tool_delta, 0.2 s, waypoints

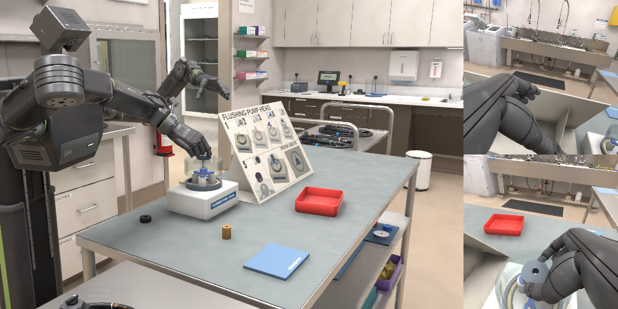R -80 281 1159, 36 82 45, 78 0 -63, 20, tips 13 17 104, 12 61 105, 5 38 52, -9 35 47, -18 35 42. L -67 146 1469, 6 61 -79, -99 14 3, 81, tips 13 10 103, 18 -89 104, 3 -89 105, -11 -90 102, -24 -88 86. Base. Camera 1345, 0 24 97, 100 -1 0

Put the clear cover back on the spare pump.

R497500503500500500485t502518496i502482496m500500500r501499501l500500500 L500500500500500500500 B500500500
